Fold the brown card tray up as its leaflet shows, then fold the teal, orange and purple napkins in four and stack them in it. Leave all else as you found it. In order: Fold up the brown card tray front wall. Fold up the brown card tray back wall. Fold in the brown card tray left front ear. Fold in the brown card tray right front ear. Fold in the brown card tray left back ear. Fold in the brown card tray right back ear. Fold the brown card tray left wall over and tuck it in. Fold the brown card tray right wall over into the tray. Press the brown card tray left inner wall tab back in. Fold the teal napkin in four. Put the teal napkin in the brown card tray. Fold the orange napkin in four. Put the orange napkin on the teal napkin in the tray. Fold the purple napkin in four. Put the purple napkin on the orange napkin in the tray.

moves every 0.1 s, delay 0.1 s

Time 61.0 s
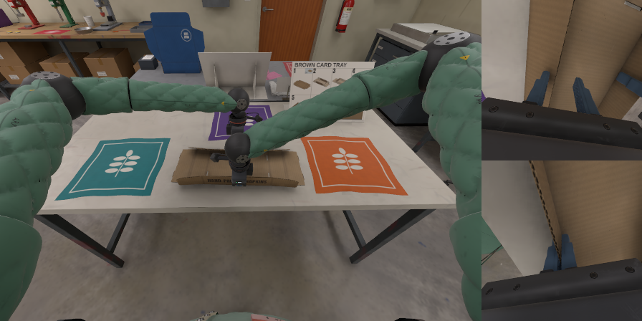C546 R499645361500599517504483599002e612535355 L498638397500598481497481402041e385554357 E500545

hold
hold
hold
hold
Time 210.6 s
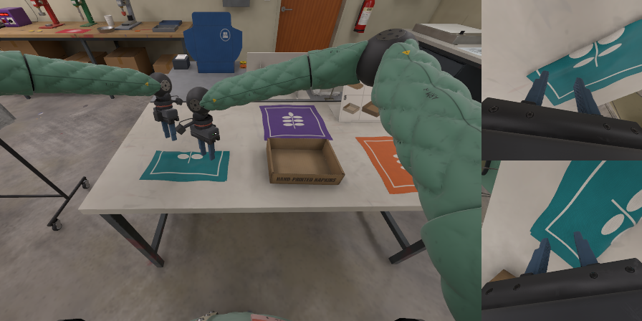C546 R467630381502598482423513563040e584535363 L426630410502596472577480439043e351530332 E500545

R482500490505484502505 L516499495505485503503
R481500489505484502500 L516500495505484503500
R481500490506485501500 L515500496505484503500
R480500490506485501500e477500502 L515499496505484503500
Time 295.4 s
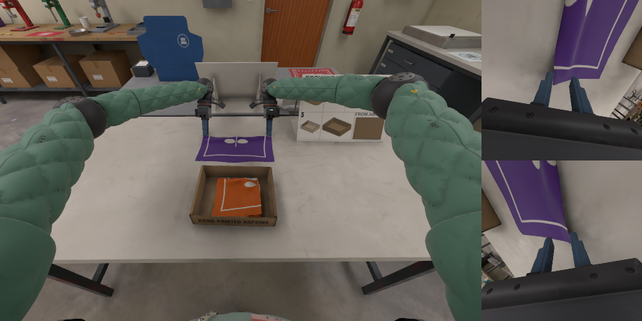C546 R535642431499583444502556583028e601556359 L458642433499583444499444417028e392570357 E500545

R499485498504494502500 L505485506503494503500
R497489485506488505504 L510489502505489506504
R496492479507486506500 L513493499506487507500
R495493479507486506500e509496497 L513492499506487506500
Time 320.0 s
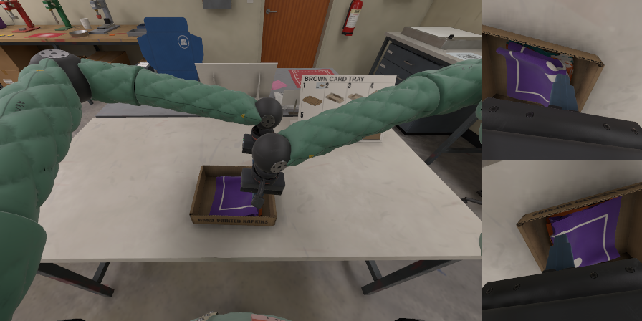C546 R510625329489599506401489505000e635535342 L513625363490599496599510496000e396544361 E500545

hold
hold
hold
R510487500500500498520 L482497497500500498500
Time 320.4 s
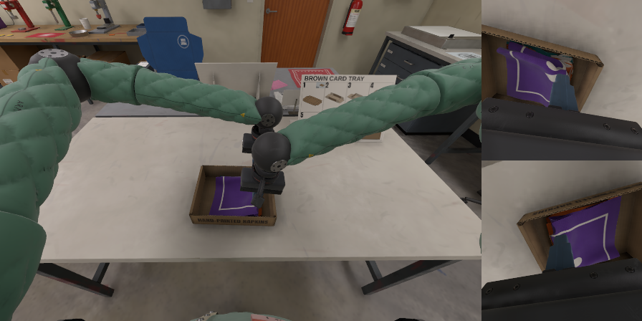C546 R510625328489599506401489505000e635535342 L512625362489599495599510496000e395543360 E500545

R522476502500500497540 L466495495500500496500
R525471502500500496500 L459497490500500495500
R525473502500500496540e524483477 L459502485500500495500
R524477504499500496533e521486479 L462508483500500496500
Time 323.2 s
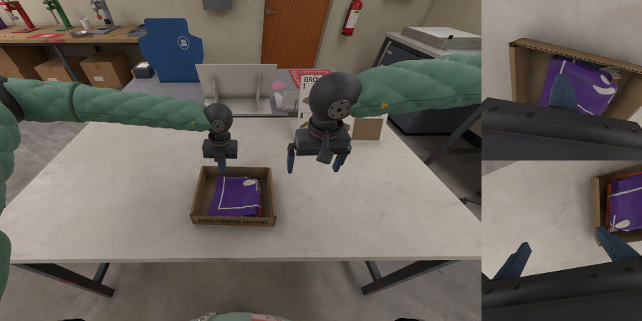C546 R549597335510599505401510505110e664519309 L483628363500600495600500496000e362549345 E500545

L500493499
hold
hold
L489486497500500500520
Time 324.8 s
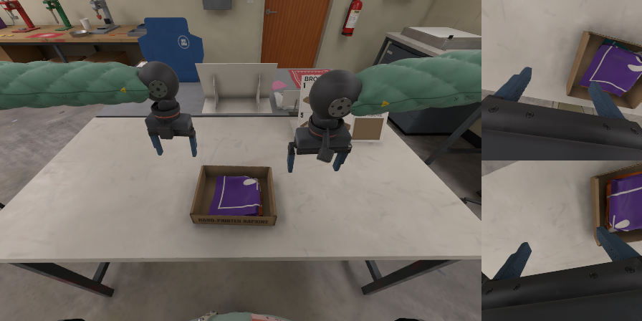C546 R549596335510599505401510505110e665519309 L449600356497600495600503496106e334536318 E500545

L472487492500500501500
L482491494
hold
hold
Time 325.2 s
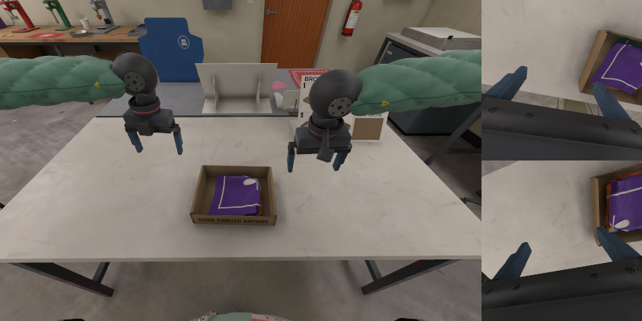C545 R549596336510599505401510505110e665519310 L440596354496600495600504496110e326536307 E500545

hold
hold
hold
L501498498
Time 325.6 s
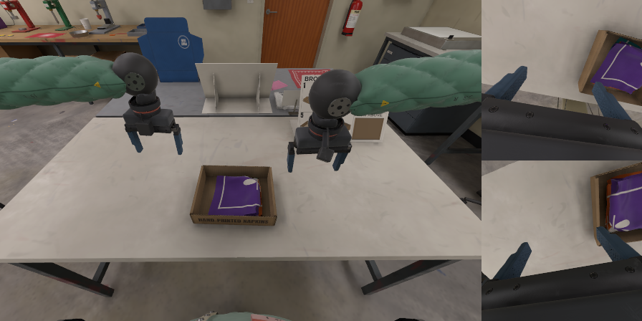C546 R549596336510599505401510505110e665519309 L439596354495600495600505496110e326536307 E500545

L502498498
hold
hold
hold
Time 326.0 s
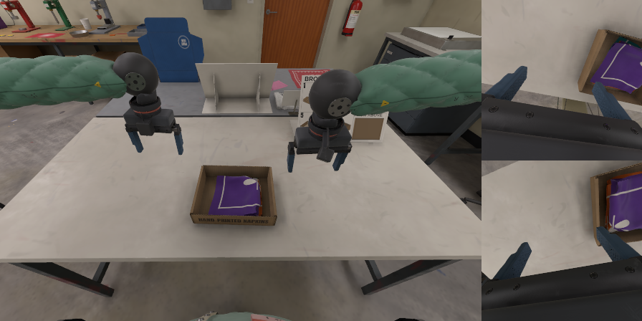C545 R549596336510599505401510505110e665519309 L440596354495600495600505496110e327536307 E500545

hold
hold
hold
hold
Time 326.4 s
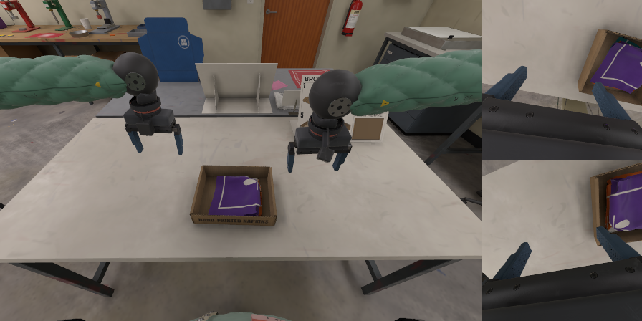C545 R549596336510599505401510505110e665519309 L440596354495600495600505496110e327536307 E500545

hold
hold
hold
hold
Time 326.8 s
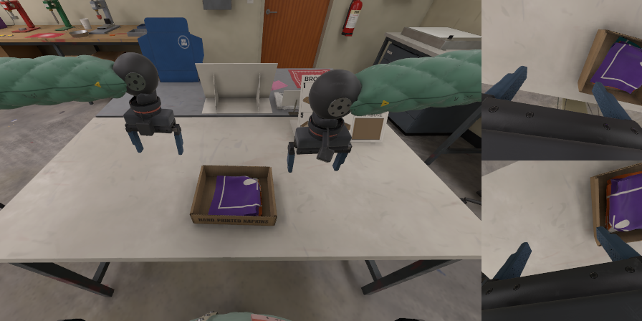C545 R549596336510599505401510505110e665519309 L440596354495600495600505496110e327536307 E500545

done
